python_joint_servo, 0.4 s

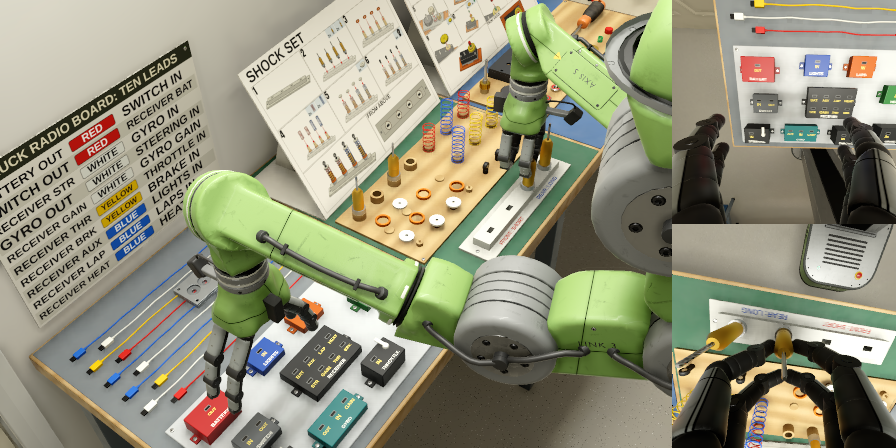R joints 16 -25 59 72 131 134 14, 423 -294 65, 0 0 -100, -19 98 0, 14, tips 19 -15 146, 18 15 146, -18 6 143, -18 -6 143. L joints 16 -20 82 48 125 141 -161, 472 311 152, 0 0 -100, 0 -100 0, 126, tips 18 74 147, 18 -74 147, -18 -74 147, -18 74 147. Torso joints 811. Base. Camera 3 664 910, 49 -54 -69, -79 -61 -8
right.servo_j([0.277, -0.443, 1.024, 1.265, 2.278, 2.334, 0.236])
right.gripper.move(0.014)
right.move_thumb(0.019, -0.015, 0.146)
right.move_index(0.018, 0.015, 0.146)
right.move_middle(-0.018, 0.006, 0.143)
right.move_ring(-0.018, -0.006, 0.143)
left.servo_j([0.283, -0.354, 1.427, 0.842, 2.184, 2.467, -2.813])
left.gripper.move(0.126)
left.move_thumb(0.018, 0.074, 0.147)
left.move_index(0.018, -0.074, 0.147)
left.move_middle(-0.018, -0.074, 0.147)
left.move_ring(-0.018, 0.074, 0.147)
torso.move(0.811)
base.move(0.000, 0.000, 0.000)

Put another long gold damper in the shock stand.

right.servo_j([0.277, -0.444, 1.026, 1.265, 2.277, 2.337, 0.235])
right.gripper.move(0.016)
right.move_thumb(0.019, -0.016, 0.146)
right.move_index(0.018, 0.017, 0.146)
right.move_middle(-0.018, 0.008, 0.143)
right.move_ring(-0.018, -0.008, 0.143)
